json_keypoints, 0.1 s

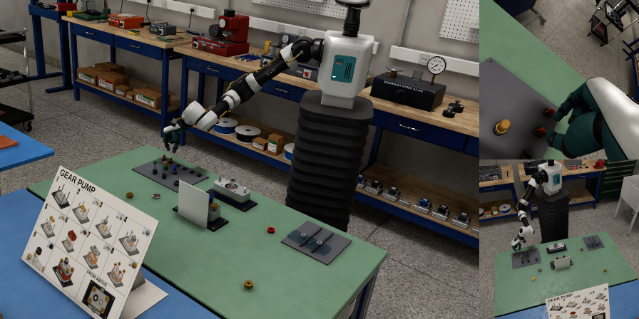R 303 -661 76, 1 0 -100, -34 -94 0, 7, tips 15 31 125, 15 62 125, 7 44 74, -10 40 66, -21 39 59. Base. Camera 1999 6 905, -89 -19 -43, -25 96 9
{"arm": {"points": [301.9, -661.8, 196.4, 307.3, -648.9, 76.5, 298.1, -674.0, 76.4], "thumb": [15.1, 31.1, 124.7], "index": [15.4, 62.1, 125.3], "middle": [6.5, 43.6, 74.1], "ring": [-9.8, 40.0, 66.2], "little": [-21.4, 39.5, 59.2]}, "base": [0.0, 0.0, 0.000]}

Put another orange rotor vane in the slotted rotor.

{"arm": {"points": [301.0, -663.6, 173.5, 306.6, -651.9, 53.5, 296.1, -676.4, 53.6], "thumb": [14.9, 31.1, 124.7], "index": [14.8, 62.4, 125.5], "middle": [6.5, 43.5, 73.6], "ring": [-9.8, 40.0, 66.3], "little": [-21.2, 39.5, 58.9]}, "base": [0.1, 0.0, 0.000]}
